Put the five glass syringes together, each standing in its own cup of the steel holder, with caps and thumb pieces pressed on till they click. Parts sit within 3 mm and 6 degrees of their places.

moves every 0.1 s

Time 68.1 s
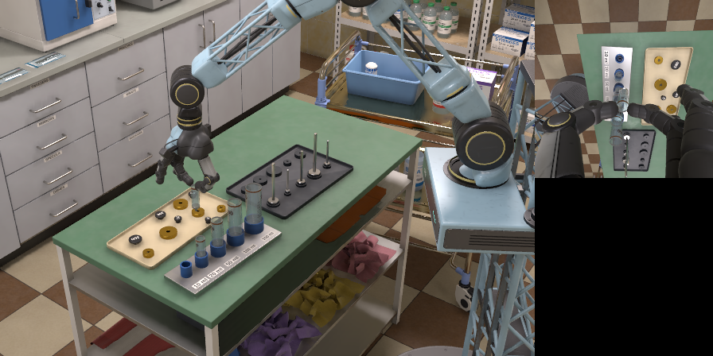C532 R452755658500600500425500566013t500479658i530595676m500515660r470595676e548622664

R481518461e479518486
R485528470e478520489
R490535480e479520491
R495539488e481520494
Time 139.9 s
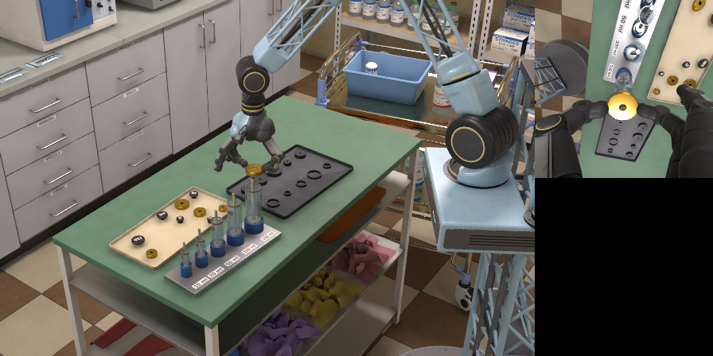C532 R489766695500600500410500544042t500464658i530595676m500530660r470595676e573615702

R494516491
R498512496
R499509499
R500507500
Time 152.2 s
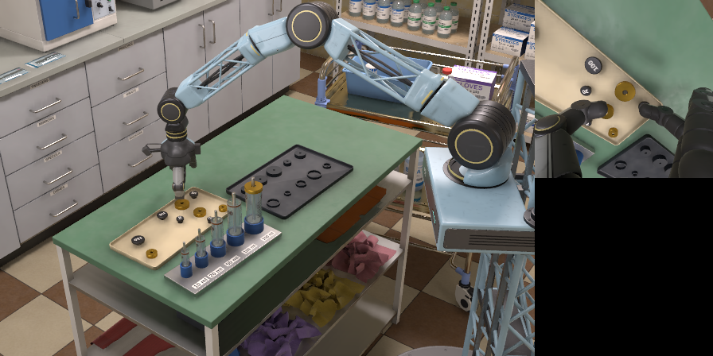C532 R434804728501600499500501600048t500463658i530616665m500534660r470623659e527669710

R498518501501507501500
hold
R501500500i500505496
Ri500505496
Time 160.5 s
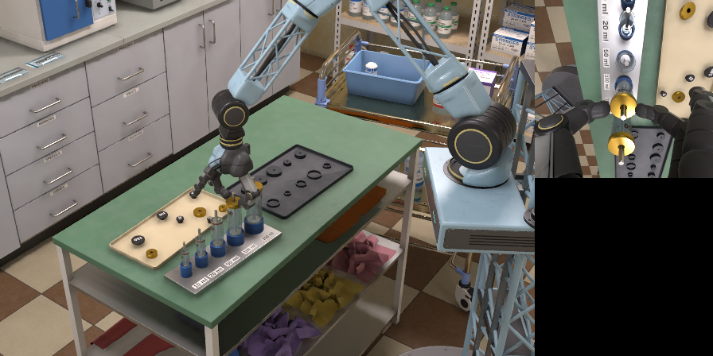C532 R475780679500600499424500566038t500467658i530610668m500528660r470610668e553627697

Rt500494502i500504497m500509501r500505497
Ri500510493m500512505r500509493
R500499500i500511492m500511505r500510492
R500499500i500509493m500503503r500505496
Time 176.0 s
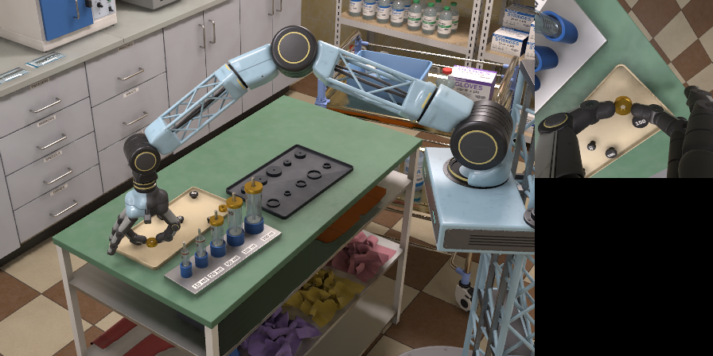C532 R420803667500600500400500494023t500475658i530604672m500521660r470603672e517677695

R527456492500523500500i500492504r500494503
R534460489500522499500r500495502
R539465487499521499500
R541468486499521499500i500498501r500497501e527453495
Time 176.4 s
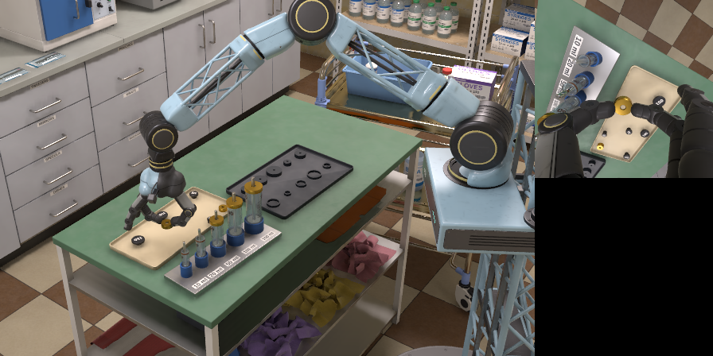C532 R433785662499600500404499527023t500475658i530596676m500521660r470596675e527655693

R543469487500522499500e528455493
R541470486500521499500
R536478487500520499500
R530488490499519499500
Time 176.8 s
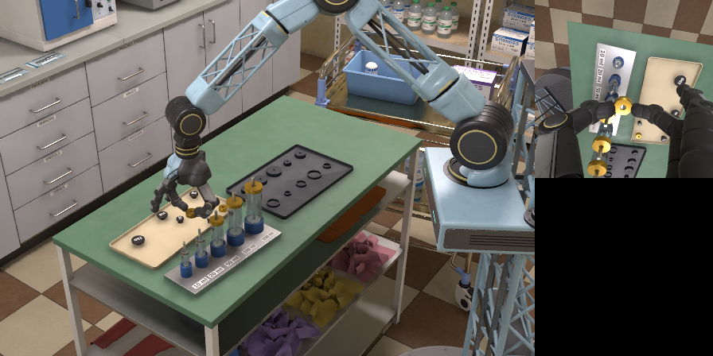C532 R450773657499600501417499555023t500475658i530595676m500521660r470595676e539636688

R517501495499513499500
R506509498500506499500
R500509499500502499500
hold
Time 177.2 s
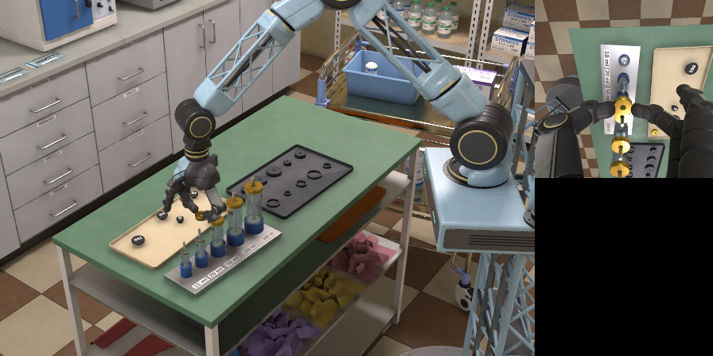C532 R455775655500600500425500566023t500475658i530595676m500521660r470595676e541634686

hold
R501500500
hold
R498506498
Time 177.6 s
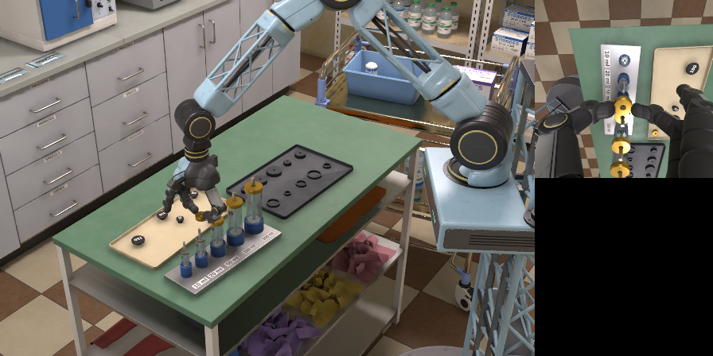C532 R455775655500600500425500566023t500475658i530595676m500521660r470595676e540634686

R495516495
R495522494
R497519496e490512501
R499515499
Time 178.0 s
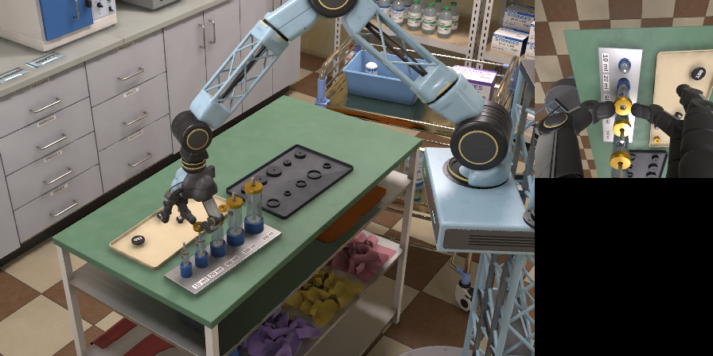C532 R453783653500600500425500566023t500475658i530595676m500521660r470595676e536639685

R499514501
R500515499
R501516500
R501516501
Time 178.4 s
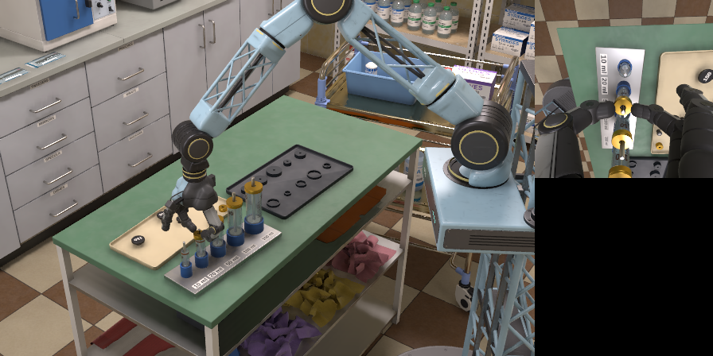C532 R453790653500600500425500566023t500475658i530595676m500521660r470595676e533642685

R500515501
R500514500
R500516500
R500518500
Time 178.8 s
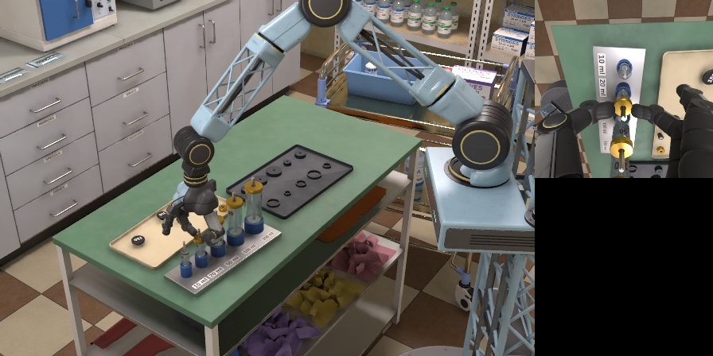C532 R453793653499600500425500566024t500474657i530595676m500521657r470595676e531644685

R500516500
Rt500507500m500489500
Rt500506500i500502499m500491501r500503499
Ri500504498r500504498
R500510500t500504501i500506497m500494502r500506497
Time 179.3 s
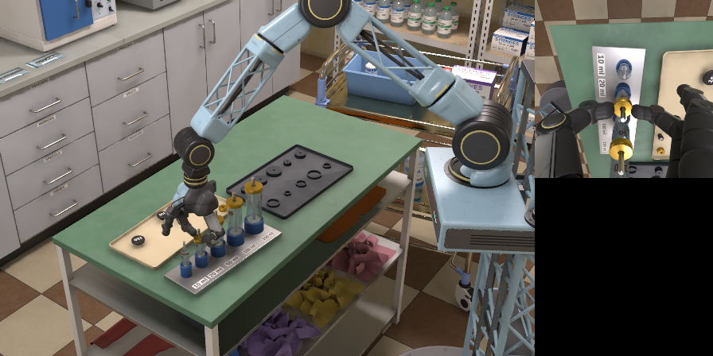C532 R453793654499600500425499566024t500474656i530596676m500521656r470597675e531645684

R500503500i500509495r500509496
R500496499i500510495r500509495
R501490499i500509495r500508495
R501489500t500505498m500494498r500505497e504495504
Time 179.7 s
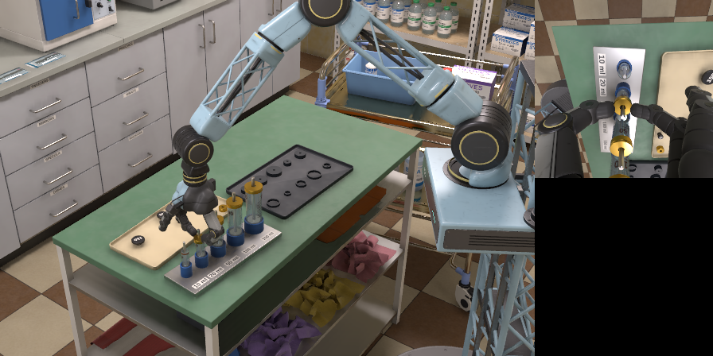C532 R453791653500600500425500566023t500474658i530607670m500520660r470606670e532643684

Rm500493497
R500498501i500499500m500492496r500499501
Rt500505497i500497502m500492496r500496502
Rt500506497i500495503m500491495r500495503
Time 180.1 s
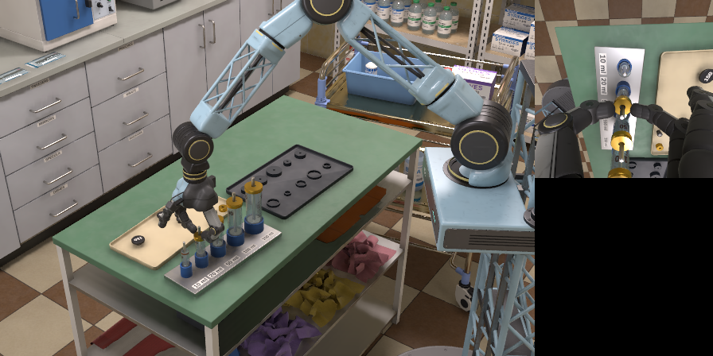C532 R453790653500600500425500566022t500475658i530608669m500520660r470608670e533642685

R500499500i500494503m500490495r500494503
Rt500507497i500495503m500489495r500494503
R500500500t500505498m500491496r500496502
R500504500t500502499i500502499m500497499r500501499
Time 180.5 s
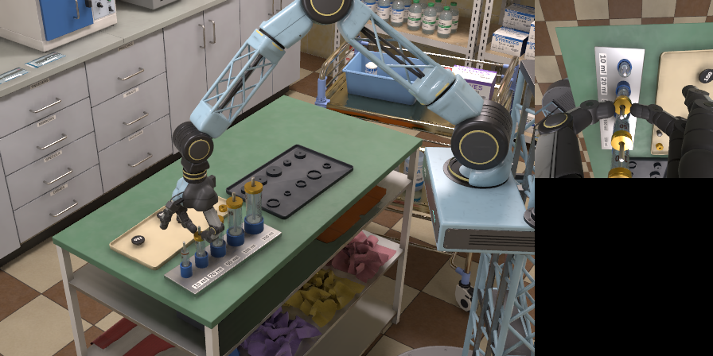C532 R453789653500600500425500566022t500475658i530602673m500520660r470601673e533642685

R500508500t500499500i500503498m500501500r500504498
R500507500
Rt500498500m500502500
Rt500498500i500502499m500503500r500502499
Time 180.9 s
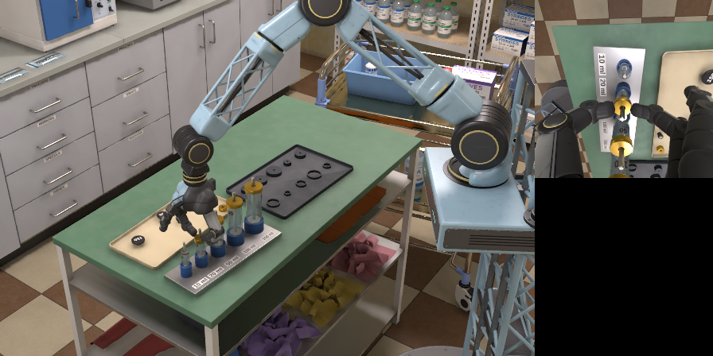C532 R453792653500600500425500566023t500474658i530605671m500520660r470605671e532644685

R500500500t500496500m500504500
Rt500494500i500510494m500508500r500510494
Ri500513491m500507500r500513491
Ri500514490r500514490
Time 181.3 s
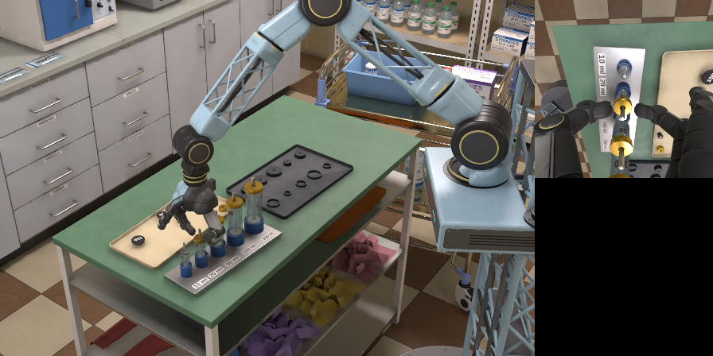C532 R453792653500600500425500566033t500470658i530611668m500526660r470611668e532644685

Ri500510492r500510492
Ri500506495m500501500r500507495
hold
Ri500502498r500502498
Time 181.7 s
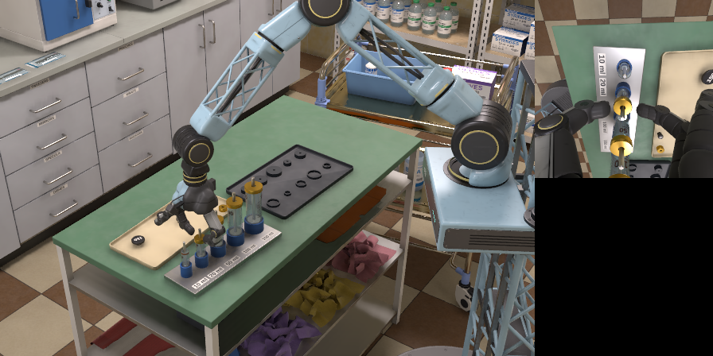C532 R453792653500600500425500566039t500467658i530622659m500530660r470624658e532644685

hold
R500497500t500503500m500498500
R500483500500503500500m500499500
R501467502500508500500t500503499i500502498m500496499r500502498
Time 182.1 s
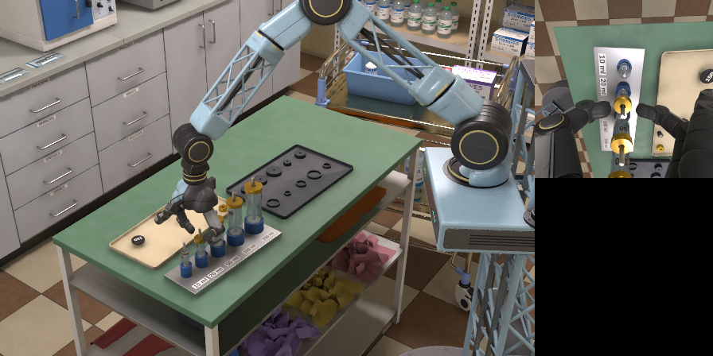C532 R453791653500600500425500566038t500468658i530622660m500529660r470621660e533642685

R502461508500518500500t500501500i500503497m500499500r500503497
R503465516500526500500
R504478528500529500500t500502499i500502498m500496499r500503497e517484503
R507490539500530500500t500501500i500504497m500499500r500504496e513490509
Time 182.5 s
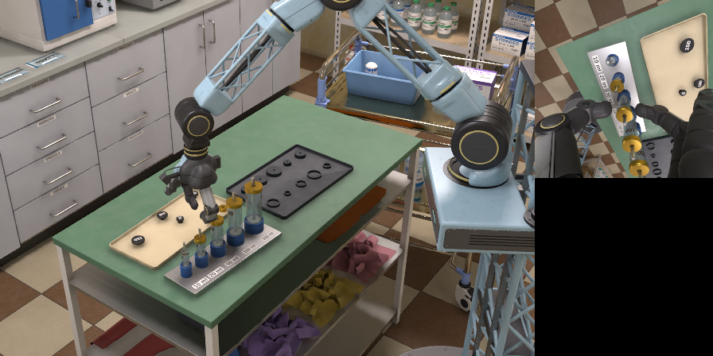C532 R454775660499600500453499588034t500470658i530621660m500527660r470620661e541632684

R508502547500529499500
R508508550500528499500t500503499i500502498m500496499r500503497
R508511552500528500500t500501500i500502498m500499500r500505495
R509511553500528500500i500501499m500499500r500505495
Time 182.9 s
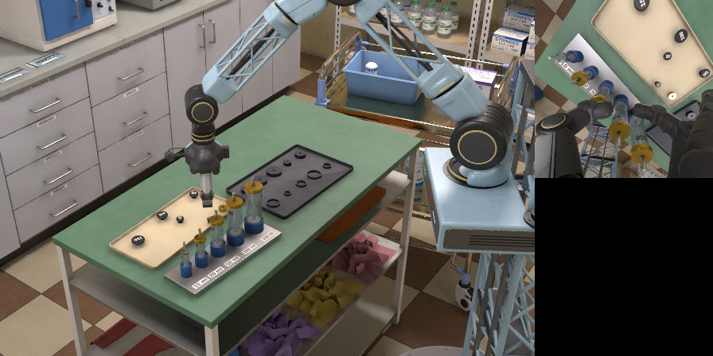C532 R458777681500600500495500600029t500472657i530624658m500524659r470619662e544631688

R510511553500527500500t500501501m500501501r500503497e504503516
R509512551500527500500t500501500e503505517
R508514550501528500500t500501500e500507514
R508517547501529500500r500503497
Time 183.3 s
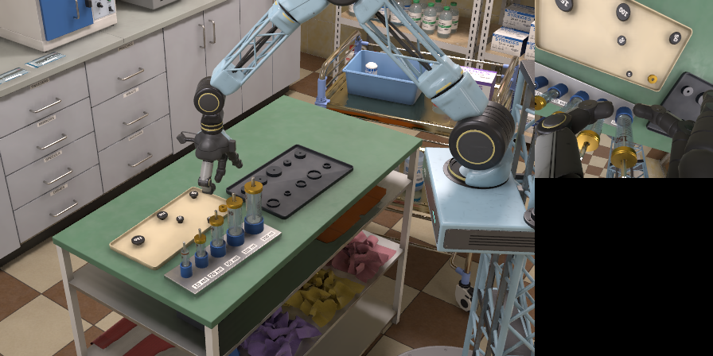C532 R462783704500600500536500593029t500472658i530625657m500524660r470617664e545633695

R507523542501530500500
R506530535500530500500r500505496
R504537526500529500500
R503540519501529500500r500505496
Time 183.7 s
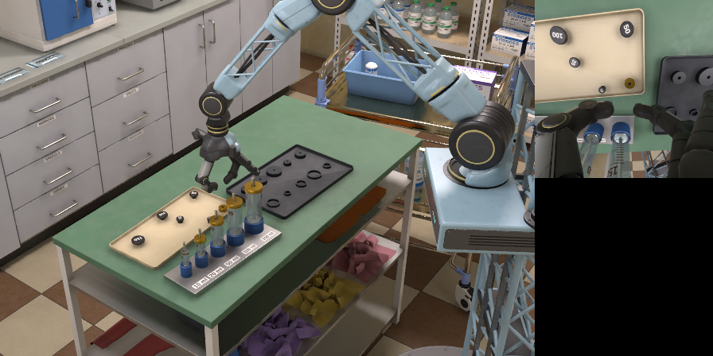C532 R465795719501600499573500568029t500472658i530625657m500524660r470619662e540641699

R502538511501525501500r500505496
R501532504501518501500r500504496e485518499
R501518502501510500500e491511500
Rr500504496
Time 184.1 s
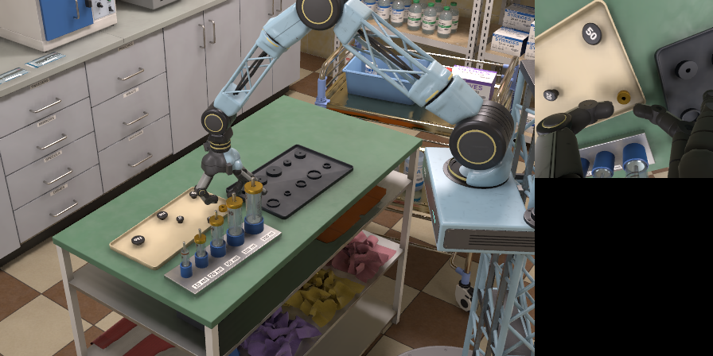C532 R465809723500600499590500544029t500472658i530625657m500524660r470621660e533649699

Rr500503497
hold
R500501500
R500508500r500503497
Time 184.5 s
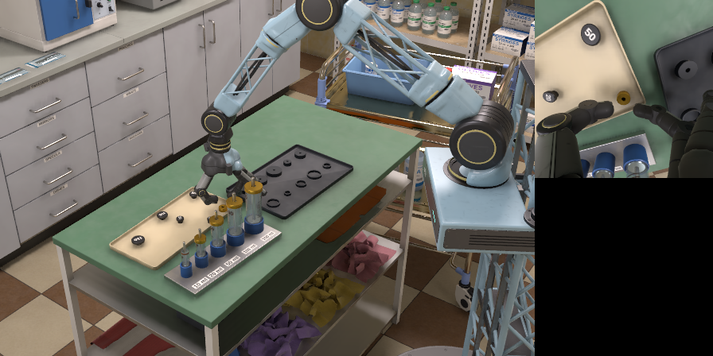C532 R465809722500600500590500544029t500472658i530625657m500524660r470620661e533649699

R500513500
R500515500r500503497
R500513500r500503497
R500508500r500503497
